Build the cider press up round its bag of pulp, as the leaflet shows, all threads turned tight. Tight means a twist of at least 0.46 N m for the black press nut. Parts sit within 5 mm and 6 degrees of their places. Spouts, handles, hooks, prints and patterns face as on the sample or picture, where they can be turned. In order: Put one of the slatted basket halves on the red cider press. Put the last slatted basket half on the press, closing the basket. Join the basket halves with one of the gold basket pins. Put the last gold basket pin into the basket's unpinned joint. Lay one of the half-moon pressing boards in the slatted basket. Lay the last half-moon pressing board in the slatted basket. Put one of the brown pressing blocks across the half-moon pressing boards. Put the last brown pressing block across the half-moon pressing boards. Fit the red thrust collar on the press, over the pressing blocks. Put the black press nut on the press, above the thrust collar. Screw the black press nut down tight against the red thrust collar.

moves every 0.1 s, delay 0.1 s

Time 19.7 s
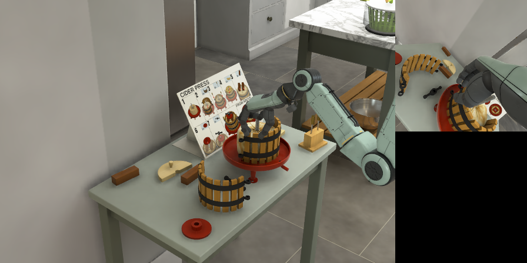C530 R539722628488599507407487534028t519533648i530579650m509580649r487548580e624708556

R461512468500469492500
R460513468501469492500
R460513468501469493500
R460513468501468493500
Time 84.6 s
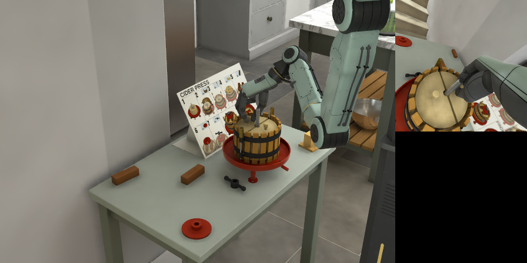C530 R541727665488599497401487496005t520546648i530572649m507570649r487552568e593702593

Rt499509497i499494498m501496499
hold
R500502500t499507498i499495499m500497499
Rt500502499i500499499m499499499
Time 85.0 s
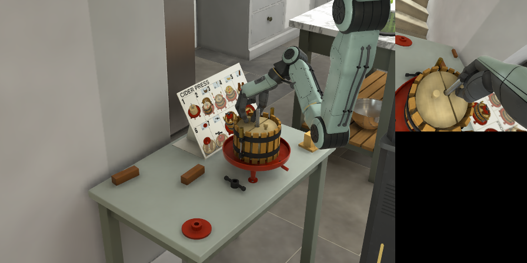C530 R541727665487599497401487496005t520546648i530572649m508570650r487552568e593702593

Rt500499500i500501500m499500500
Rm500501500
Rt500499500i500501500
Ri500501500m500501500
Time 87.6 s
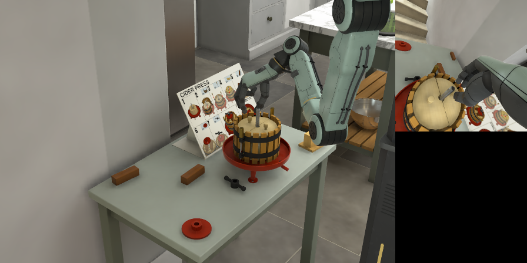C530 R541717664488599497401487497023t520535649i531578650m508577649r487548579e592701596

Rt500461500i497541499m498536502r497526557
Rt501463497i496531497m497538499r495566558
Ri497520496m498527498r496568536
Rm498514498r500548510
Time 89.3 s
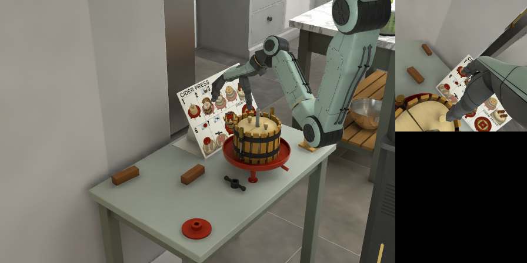C530 R523715673491600501411491545115t520488648i527624649m505624650r484624645e587701594

R473511494500530499500
R476514490500528500500
R478517487500527500500
R480520484500527499500
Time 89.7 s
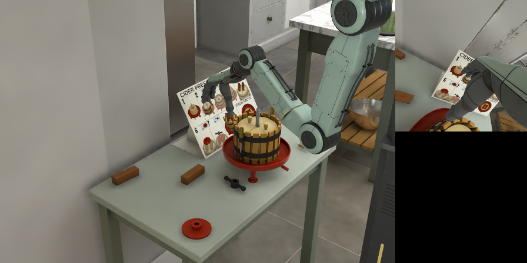C530 R510719672494600504441493580115t520488648i527624649m505624650r484624645e584702588

R482522481499527499500
R483525478499526500500
R485526477499526500500
R485527476499527500500
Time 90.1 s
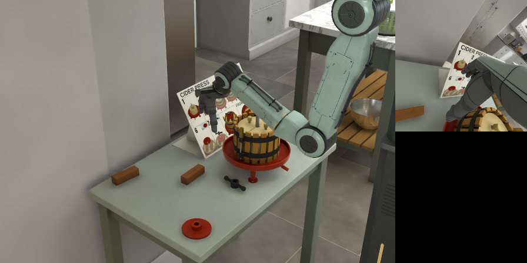C530 R502729664496600505477495597115t520488648i527624649m505624650r484624645e581702584

R484528475498528499500
R484529474497528499500
R484529473498529500500
R484529473498530500500
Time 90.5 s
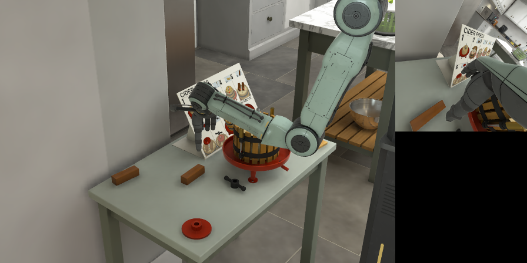C530 R495741653499600503519497598115t520488648i527624649m505624650r484624645e571700584

R485528474498528500500
R487523479498523499500
R492515486499516499500
R495508492499509500500
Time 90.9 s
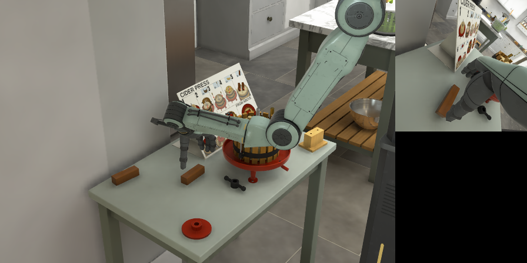C530 R489753642501600502557498582115t520488648i527624649m505624650r484624645e556694586

hold
hold
hold
hold
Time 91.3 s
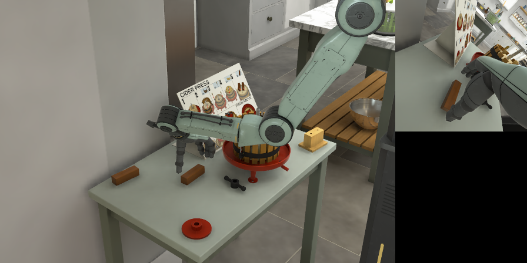C530 R487755640501600501564499577115t520488648i527624649m505624650r484624645e552692587

R500503500
R500507500
R500512500
R500515500
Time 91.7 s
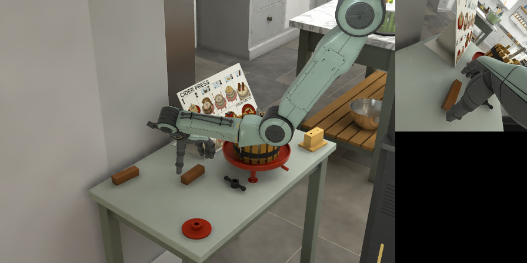C530 R487757640501600501564499577115t520488648i527624649m505624650r484624645e552692587

R500516500
R500515500
R500512500
R500508500t500506501i500495501m500499500r500497500
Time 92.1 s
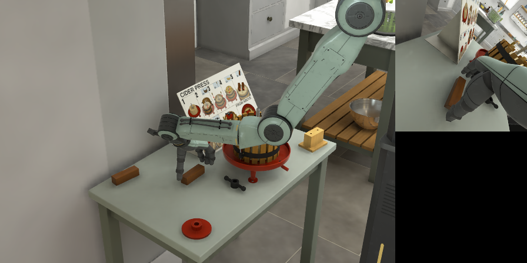C530 R487763640501600501564499577115t520488648i527624649m505624650r484624645e551692587

Rt500509501i500492501m500495500r500494500
Rt500512501i500489501m500492500r500491500
Rt500506500i500490500m500490500r500489500
Rt499500500i500499500m500490500r500494500
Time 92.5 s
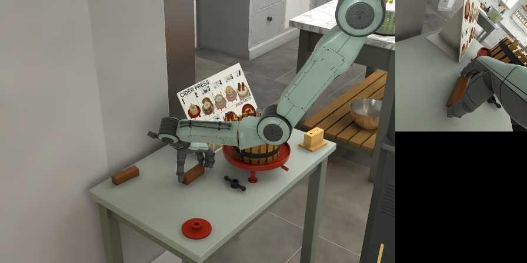C530 R487766640501600501564499577102t520497649i527616650m505620650r484619645e551692587

Rt500506501i500499501m500501500
R500500500t500514502i500497501m500503500
Rt501520502i500493501m500502500
Rt501515501i500491501m500497500
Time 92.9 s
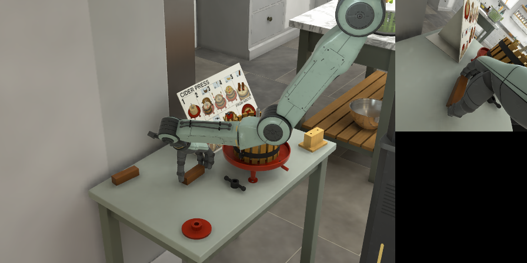C530 R487766640501600501564499577098t519499649i527615650m505617650r484612645e551692587

R500499500i500489501m500495500
R501497500
R501493500
R500487500t501514501
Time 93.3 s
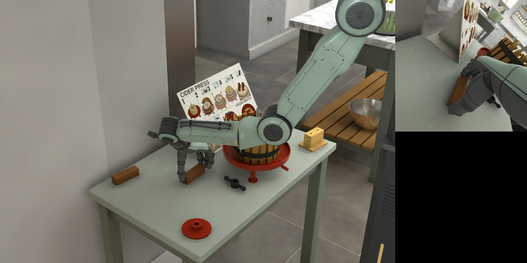C530 R487765640501600501564499577096t520500649i527615650m505616650r484612645e551692587

R500477500500499500500
R503469501500497500500
R510467503500492500500
R517469504500487500500
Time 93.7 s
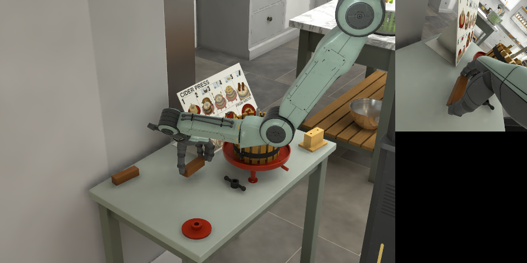C530 R488756640500600501562499579096t520500649i527615650m505616650r484612645e554693586

R521469505500484500500
R523468506500482499500
R525467507500480499500
R526465507500478500500
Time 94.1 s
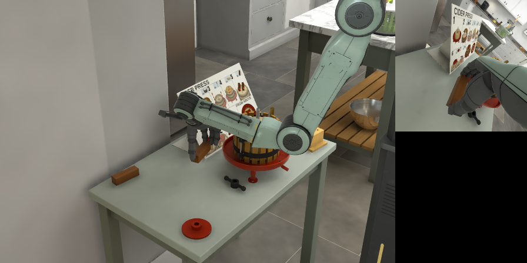C530 R496742642500600501542499591096t520500649i527615650m505616650r484612645e567699583

R528463507500477500500
R530461508500477500500
R530460508500476500500
R531462508500474499500
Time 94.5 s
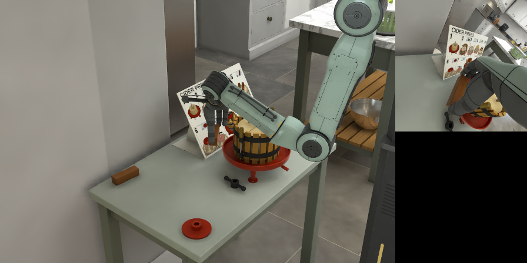C530 R508726645499600500509500600096t520500649i527615650m505616650r484612645e582702580

R533467509501472499500
R533474509500473500500
R532485508500475500500
R529493508500476500500
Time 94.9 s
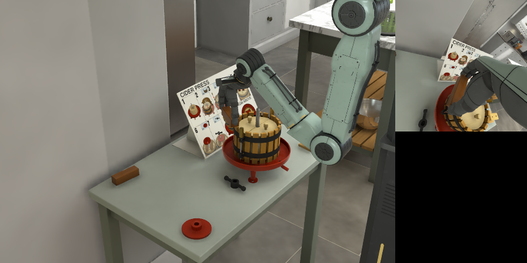C530 R521712647500600501473499596096t520500649i527615650m505616650r484612645e591704577

R528499507500477499500
R527504507500478499500
R525507507500480500500
R519506505500485500500
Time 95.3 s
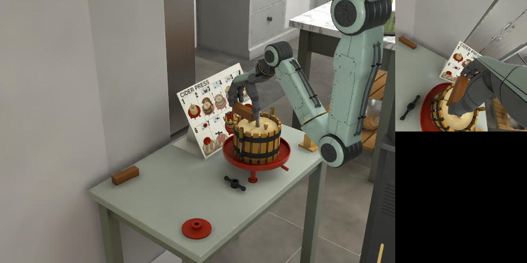C530 R535710651499600500437500578096t520500649i527615650m505616650r484612645e597704573

R512505503501490499500
R505503501
hold
R500500500500500500500
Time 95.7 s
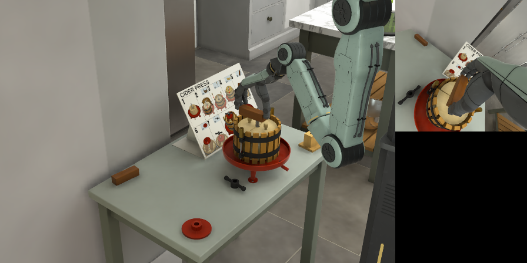C530 R541712652500600501425499566096t520500649i527615650m505616650r484612645e597704571

hold
hold
R499503500
R499507500499500500500
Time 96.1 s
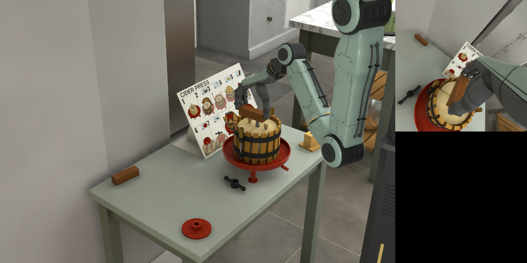C530 R541712652500600501425499566096t520500649i527615650m505616650r484612645e597704571

R500512499
R500517499499501500500
R500519499
R500517500
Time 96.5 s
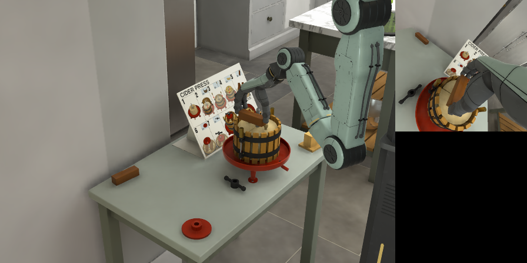C530 R541717652500600499425500567096t520500649i527615650m505616650r484612645e598704569

R500513500
R500509500
R500505500
hold
